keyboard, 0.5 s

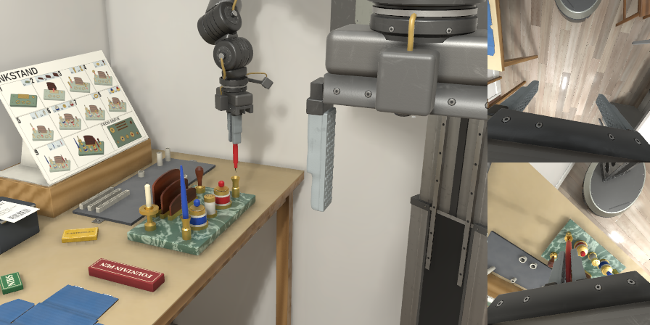R -28 417 1329, 0 100 0, 47 0 -88, 10. L 111 164 358, 0 100 0, 90 0 -44, 110. Base. Camera 1398, 0 34 94, 100 1 0

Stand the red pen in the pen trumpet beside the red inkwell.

R> a1 f24 x4
